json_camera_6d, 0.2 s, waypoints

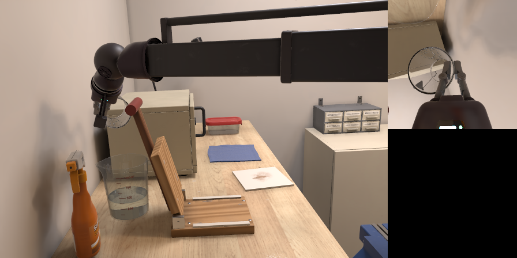R -235 -45 852, -35 48 81, -94 -14 -32, 6. Camera 434, -5 -97 -25
{"arm": {"position": [-0.235, -0.045, 0.852], "rotation": [0.045, 0.866, -0.498, -0.937, -0.136, -0.322], "gripper": 0.006}}

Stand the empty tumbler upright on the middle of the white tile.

{"arm": {"position": [-0.235, -0.028, 0.865], "rotation": [0.073, 0.783, -0.618, -0.949, -0.135, -0.283], "gripper": 0.000}}
